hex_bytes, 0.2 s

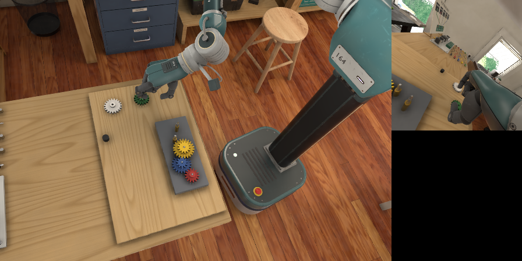R -28 686 451, -27 96 -11, -92 -29 -27, 23, tips 16 21 107, 16 73 108, 6 44 74, -10 40 66, -21 39 59. Base. Camera 771, 12 88 46, 99 -14 0

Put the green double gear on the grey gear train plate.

67B84E8F58EF7C87A2C22800800800800800800800800800800800800800800800800800800
